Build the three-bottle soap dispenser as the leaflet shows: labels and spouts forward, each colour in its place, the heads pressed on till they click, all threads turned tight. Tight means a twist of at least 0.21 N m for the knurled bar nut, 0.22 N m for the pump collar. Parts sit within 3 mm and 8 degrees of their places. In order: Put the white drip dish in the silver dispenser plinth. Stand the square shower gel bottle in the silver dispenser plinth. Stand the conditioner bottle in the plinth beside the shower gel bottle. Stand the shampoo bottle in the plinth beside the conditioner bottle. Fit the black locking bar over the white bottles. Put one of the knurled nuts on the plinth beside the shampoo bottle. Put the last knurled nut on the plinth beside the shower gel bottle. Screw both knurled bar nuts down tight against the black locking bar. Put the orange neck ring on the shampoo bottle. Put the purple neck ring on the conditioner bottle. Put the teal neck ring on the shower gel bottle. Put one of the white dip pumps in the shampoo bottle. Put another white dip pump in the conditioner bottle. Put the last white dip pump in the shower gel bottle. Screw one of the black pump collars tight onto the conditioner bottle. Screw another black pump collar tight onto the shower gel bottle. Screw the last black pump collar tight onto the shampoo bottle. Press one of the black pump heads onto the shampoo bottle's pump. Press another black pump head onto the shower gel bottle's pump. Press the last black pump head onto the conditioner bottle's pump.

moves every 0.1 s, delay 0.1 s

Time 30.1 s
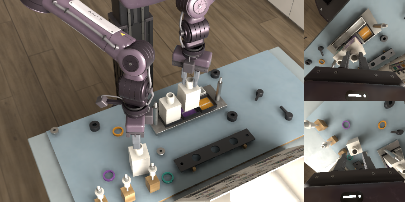C548 R489727423500600500502500600046e433630467 L530726478500600500594500467024e581628524

hold
hold
L500501501
L500508500
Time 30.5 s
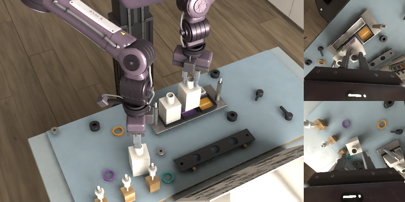C548 R489726423500600500502500600046e433630467 L530727478500600500594500467024e581628524

L499515500
L499516501
L500513501
L501510501
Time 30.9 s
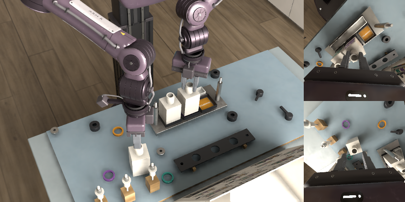C548 R489727423500600500502500600046e433630467 L529733477500600501594500467024e580632522

L500508501
L500508501
L500508501499500500500
L501506501
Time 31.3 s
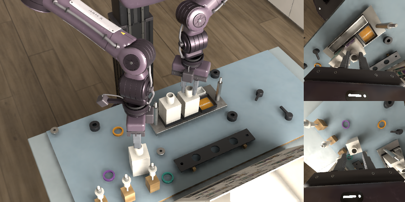C548 R489726424500600500502500600046e433630467 L529736477500600501595500467024e580634521

hold
hold
R501500500 L500493501
L500480501
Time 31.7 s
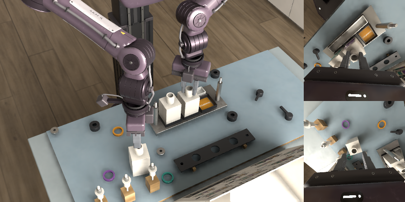C548 R489727423500600500502500600046e433630466 L529735477500600500595500467024e580634521

L500474501e500484505
L500477502
L500487503
L501495502
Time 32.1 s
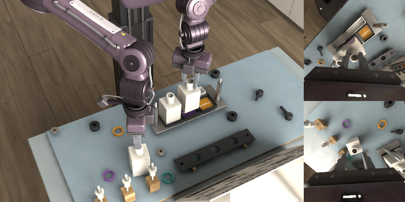C548 R489726423500600500502500600046e433630466 L529727477500600500594500467024e580628523

L501499501
hold
hold
hold
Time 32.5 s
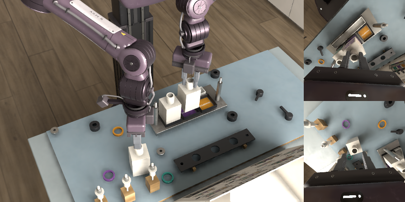C548 R489727423500600500502500600046e433630466 L529727477500600500595500467024e580628523

L500499503
hold
L500499502
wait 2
L500506502
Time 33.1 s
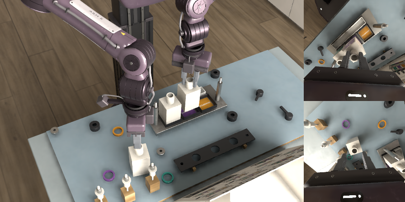C548 R489727423500600500502500600046e433630466 L529727477500600500594500467024e580628523

L501512502
L501513502
L500510501500500500500
L500509502
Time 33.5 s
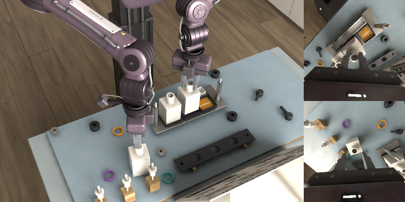C548 R489727423500600500502500600046e433630466 L529731477500600500595500467024e580632522

L501508502
L501508501
L500508501
hold
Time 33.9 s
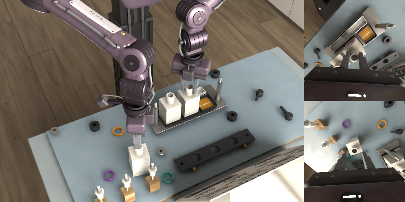C548 R489727423500600500502500600046e433630466 L529735477501600500595500467024e580634521

hold
hold
R501513502
R501527502e505523493
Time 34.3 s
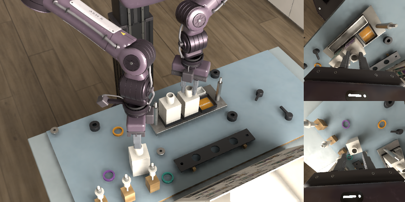C548 R489729423500600500502500600046e434631466 L529736477501600500595499467024e580634521

R501528501e504525493
R500522501e506517495
R500516502e505511497
R500512502e505512497
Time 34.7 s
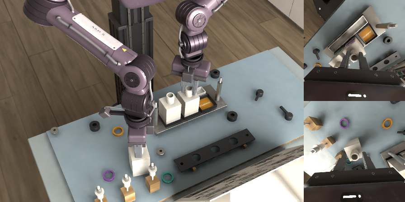C548 R489740423500600500502500600046e434639464 L529736477501600501595500467024e580634521

R500506501e504508498
hold
hold
R501499502500500500468 L500501502500500500513
hold
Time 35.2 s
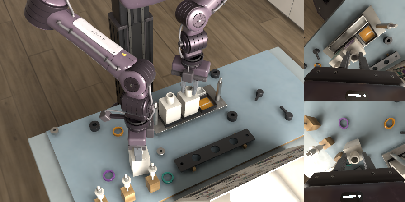C548 R489741423500600500502500600046e434641464 L529736477501600500595499467024e580634521

hold
hold
hold
hold
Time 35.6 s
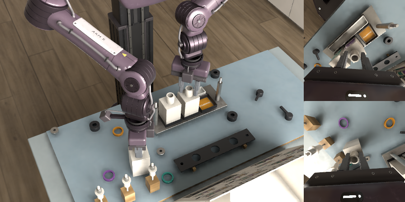C548 R489742423500600500502500600025e434641464 L529736478501600501595500467037e580634521

hold
hold
L501499501
hold
L502499500
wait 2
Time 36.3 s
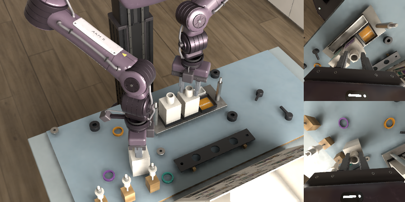C548 R489742423500600500502500600025e434641464 L530736477501600500595500467037e580634521

hold
R506481504500493500500 L501481502500502500500e499488503
R513464508500486500500 L504465500500504500500e501477508
R524460514499481500500 L519468496500509500500
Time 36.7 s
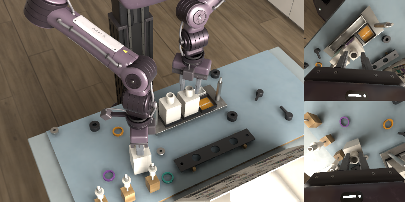C548 R492734424500600500492500600025e435636464 L530729476501600500594499465037e580629523

R533467519500479500500 L534484491500513500506
R541473519500479500500 L543500486500515501500
R543477520500479500500 L545513484500516501516
R541479523500479500500e532485504 L544518485500515500500
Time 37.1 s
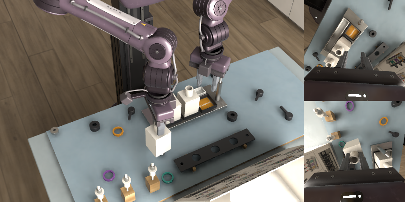C548 R508722432500600500460500592025e445630465 L547727471500600501583500445037e586627527

R539479527500478500500 L543517486500515500525
R535478532500478500500 L542516487499516500500
R532478535500479500500 L543517487499516499503e506517498
R530478536500479500500 L543517486499515499500e506524496
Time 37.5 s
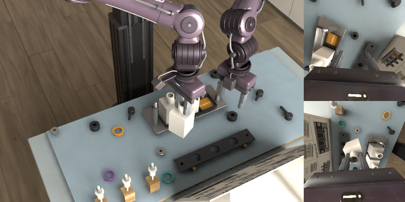C548 R525712445500600500432500574025e456623468 L566735464500600501568500427065e589631527

R528479538500479500500e523481513 L542518486499515500500e505527495
R526479540500479499500e521477516 L542519486499515500500e502529494
R522479542500479500500e518481516 L538520488500514500500e498529493
R519479544500478500500e517485514 L526521492500511500500e494528492
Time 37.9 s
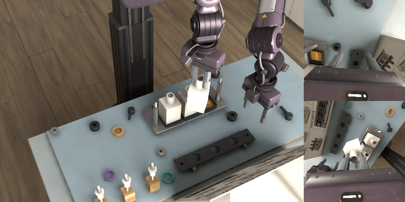C548 R536704462500600499412500548025e464614475 L585744457500600501550501413065e591643526

R517481544500479500500e516488513 L513521496499507499500e494525493
R515492543501479500500e516493510 L504513499499504499500
R512507540501479500500e517500507
R508527529500478500500e517510500
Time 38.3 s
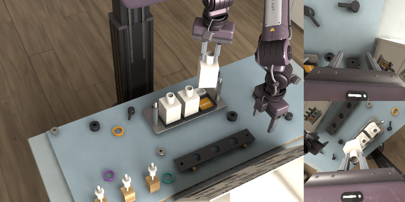C548 R543701480500600500401500517025e471610479 L589750456500600500544500410065e590649525

R505542516500479499500e516522492 L499499501
R502546507500480499500
R499543503500482500500
R498534502500488500500
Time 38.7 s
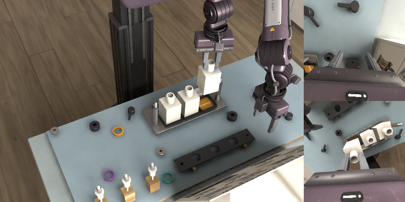C548 R545720485500600500401500486025e477619477 L589751455500600500544500410065e590649525

R499525502500494499500
R499512502500497499500
R498503501
hold
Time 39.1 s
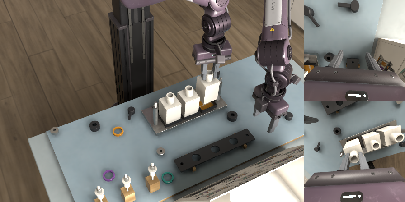C548 R545727485500600500402500480025e478622475 L589750456500600500544500410065e590649525

R499499500
hold
hold
R498499501 L498499502
R497499500 L497499502
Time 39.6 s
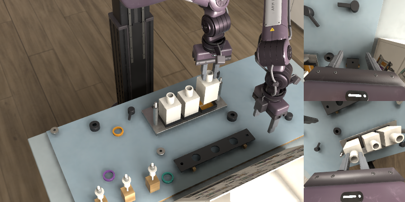C548 R545727485500600500402500480025e478622475 L589750456500600500544500410065e590649525

hold
L498499501
hold
hold
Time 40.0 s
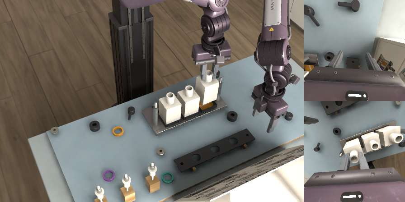C548 R545727485500600500402500480025e478622475 L588750456500600500544500410065e590649525

R499507502500501500500
R500514503
R500515502
R499512501
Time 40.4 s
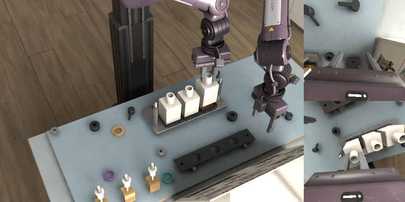C548 R545732485500600500402500481025e480625475 L588750456500600500544500410065e590649525

R498509501
R498508501499500500500
R499508501
R499508501
